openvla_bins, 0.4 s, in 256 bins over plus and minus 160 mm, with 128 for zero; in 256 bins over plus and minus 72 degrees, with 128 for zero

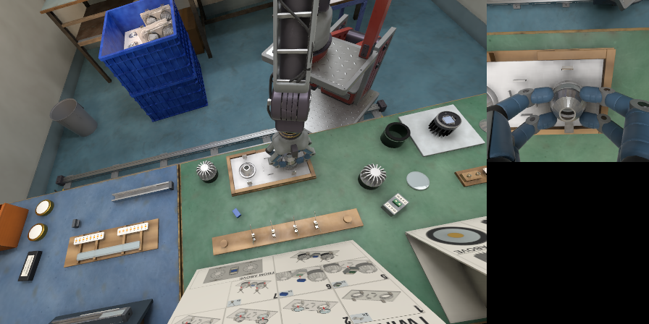R 142 -10 696, 17 46 87, 97 -22 -7, 30, tips 19 -24 131, 18 22 130, -18 22 130, -18 -22 131. Base. Camera 655, -17 -46 -87

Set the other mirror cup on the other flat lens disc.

130 132 137 128 128 128 30 128 128 128 128 128 128 128 128 128 128 128 128 128 128 128
